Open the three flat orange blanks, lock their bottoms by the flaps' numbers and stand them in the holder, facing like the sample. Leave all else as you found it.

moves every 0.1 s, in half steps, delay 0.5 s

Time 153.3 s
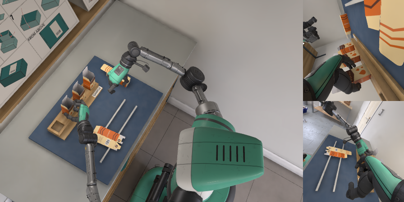C561 R513828433509599488428498431030t516516607i516578608m506544574r490540566l479539560e600812446 L457845410419539544452499412054t515488625i524419626m506419626r490458559l479460553e503825286

R487518489500496500500 L537474470493500507500r500500502l501500502
R478524478500490500500 L526470462482500522500r500501501l500500501
R473524469500488500500 L506474460472500535500
R473520467500488500500 L488480461463500543500
R477514468500490500500 L476480461459500546500
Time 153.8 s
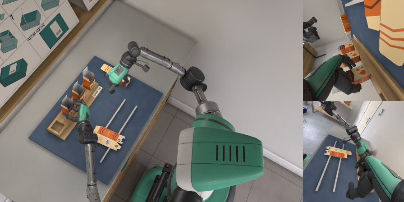C561 R513828433509599488428498431030t516516607i516578608m506544574r490540566l479539560e600812446 L458845409419539544452499412056t515489625i524418626m506418626r490459564l478461558e503825286

R477512468500492500500e475500491 L476476461459498548500
R475510465500492500500 L476470461459498550500
R476510461500492500500 L478464464459500550500e491450493
R476512459500490500500 L478458464459500548500
R474510457500490502500 L479454466461498548500
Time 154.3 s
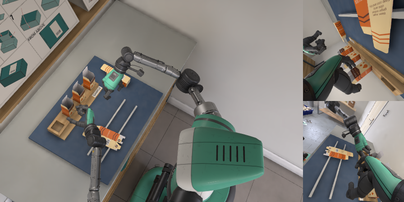C561 R507834426510599488434498425030t516516607i516578608m506544574r490540566l479539560e593815444 L461837399411525537456468416056t515489625i524418626m506418625r490460566l479461559e501819278

R472510455500492502500 L483452468461498548500
R472510455500492500500 L487446473459500548500
R474510455500492500500 L489440475459498548500
R474510455500490500500 L492436477459498548500
R474510457500490500500 L498432482459498548500
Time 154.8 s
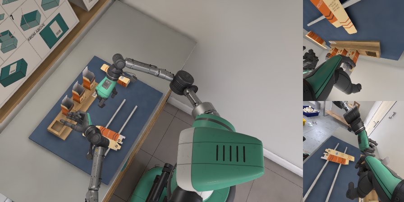C561 R500837417511599489440498420030t516516607i516578608m506544574r490540566l479539560e585816440 L455827389406496533481425436056t515489625i524418626m506418625r490460566l479461559e498807276

R474510457500492500500 L502430484461500550500
R476510457500492502500 L505430488461500548500e504450502
R478510458500492502500 L509430491461498548500
R478510460500492500500 L516426498459498550500
R480512464500490500500 L522428502459500550500
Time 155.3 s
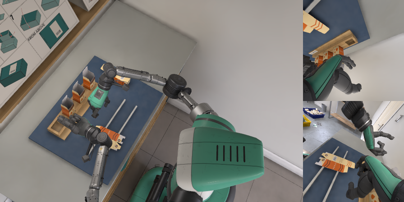C561 R493840405512599490447498415030t516516607i516578608m506544574r490540566l479539560e576817434 L452811382414468539520407468056t515489625i524418626m506418625r490460566l479461559e498796276

R481512466500490500500 L526428505461500548500
R483514468502492502500 L529430509461498548500
R485514470502492502500 L533432513461498548500
R486516476500492500500 L538434518461500548500
R488518481500492500500 L538442518463500544500e519450510
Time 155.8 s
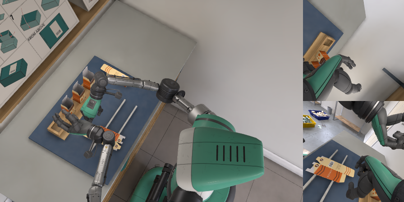C561 R487843394513599491454498411030t516516607i516578608m506544574r490540566l479539560e568817428 L456792381433450554560420501056t515489625i524418626m506418625r490460566l479461559e499784277

R492518483 L537452514472500535500
R495518489 L531464511482500522500
R499516494 L521476506
R500512498 L512488503
L504496500
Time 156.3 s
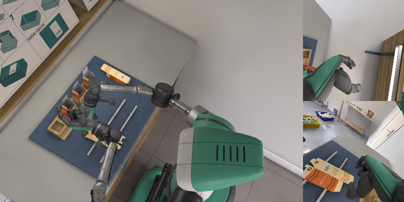C561 R483847388513599492460498408030t516516607i516578608m506544574r490540566l479539560e564818423 L464776384453448571586454523056t515489625i524418626m506418625r490460566l479461559e502774278

hold
hold
hold
hold
R500514502498500500500t500502500i500499500e502500502
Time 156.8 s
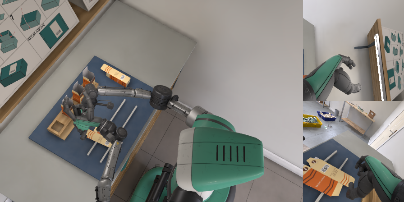C561 R482851385513599493462498407030t516516607i516578608m506544574r490540566l479539560e562819421 L471768387462451579592473528056t515489625i524418626m506418625r490460566l479461559e505767279

R500530504t500504499i500497499m500500498r500500498l500500498
R501540506498500500500t500501500i500499500m500499500r500501500l500500499
R502540504t500499500m500500501r500500501
R502536502i500501500r500500501l500500501
R500530498
R500524498
R500518500
